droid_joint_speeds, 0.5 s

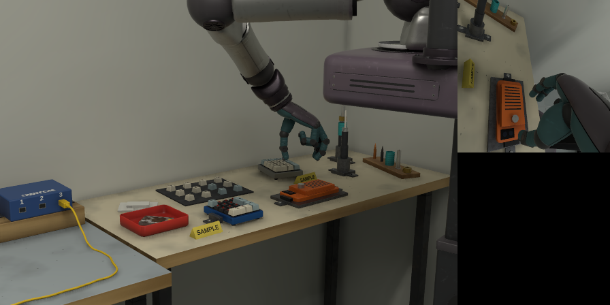R joints -31 94 -63 95 55 55 88, 422 -201 933, 0 0 -100, -68 -73 0, 60, tips 15 9 125, 24 84 126, 7 84 125, -10 40 66, -22 39 59. Torso joints 905. Base. Camera -442 1091 1311, 63 -74 -24, -76 -65 0

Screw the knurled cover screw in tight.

[-0.03, -0.01, 0.01, 0.05, 0.03, -0.10, -0.15, 0.38, 0.000, 0.000, 0.000, 0.000, 0.000, 0.000, 0.000, 0.000, 0.000, 0.000, 0.000, 0.000, 0.000, 0.000, 0.000, 0.003, 0.000, 0.000, 0.000]
